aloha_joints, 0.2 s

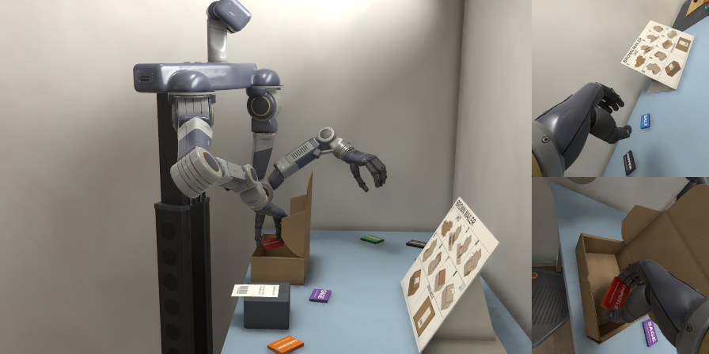R joints 51 66 -139 129 15 -42 40, 227 -37 961, 0 0 -100, 34 94 0, 65, tips 15 5 125, 21 86 126, 4 84 126, -12 81 122, -27 84 109. L joints 11 -1 26 123 48 -78 -53, 438 279 1088, 46 -3 -89, -82 38 -44, 41, tips 15 -19 124, 21 -75 125, 4 -74 126, -13 -75 122, -27 -77 109. Torso joints 727. Base. Camera 994 -1499 1486, -46 87 -20, 88 47 -1
[0.201, -0.011, 0.447, 2.148, 0.831, -1.358, -0.931, 0.42, 0.015, -0.019, 0.124, 0.021, -0.075, 0.125, 0.004, -0.074, 0.126, -0.013, -0.075, 0.122, -0.027, -0.077, 0.109, 0.891, 1.157, -2.427, 2.246, 0.253, -0.733, 0.704, 0.68, 0.015, 0.005, 0.125, 0.021, 0.086, 0.126, 0.004, 0.084, 0.126, -0.012, 0.081, 0.122, -0.027, 0.084, 0.109, 0.727, 0.000, 0.000, 0.000]

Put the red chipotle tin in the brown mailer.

[0.201, -0.014, 0.447, 2.152, 0.833, -1.359, -0.931, 0.42, 0.015, -0.019, 0.124, 0.021, -0.075, 0.125, 0.003, -0.075, 0.125, -0.013, -0.075, 0.122, -0.027, -0.077, 0.109, 0.885, 1.095, -2.454, 2.130, 0.218, -0.666, 0.690, 0.52, 0.013, 0.025, 0.124, 0.021, 0.082, 0.126, 0.004, 0.070, 0.124, -0.012, 0.079, 0.122, -0.027, 0.084, 0.109, 0.726, 0.000, 0.000, 0.000]
